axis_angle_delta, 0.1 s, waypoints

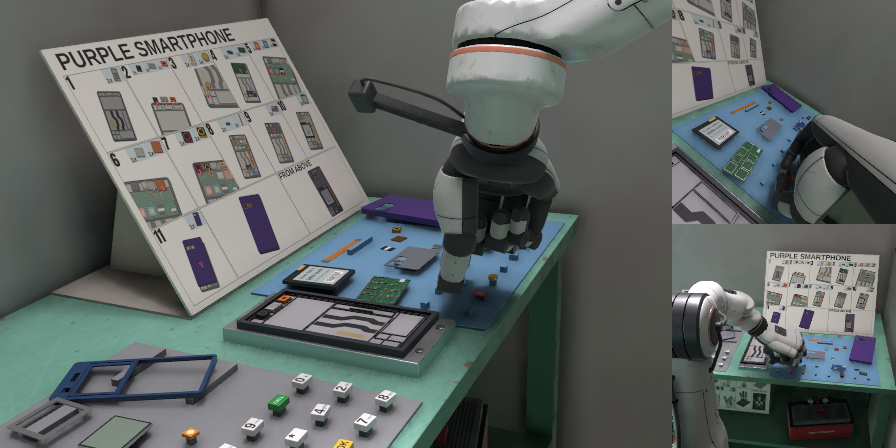R 556 -77 784, 18 1 -98, 18 -98 2, 0, tips 24 50 155, 26 80 157, 9 63 96, -14 59 85, -30 57 77. Base. Camera 281 654 1098, 47 -83 -30, -88 -47 -5

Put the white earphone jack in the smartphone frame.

position: 0.1 0.5 1.0; rotation: 0.01 0.02 1.00 3.5; gripper: 0.0; thumb: 0.0 0.4 -0.1; index: 0.1 -0.3 -0.2; middle: 0.0 0.0 0.0; ring: 0.0 0.0 0.0; little: 0.1 -0.1 0.2
base: 0.0 0.0 0.0
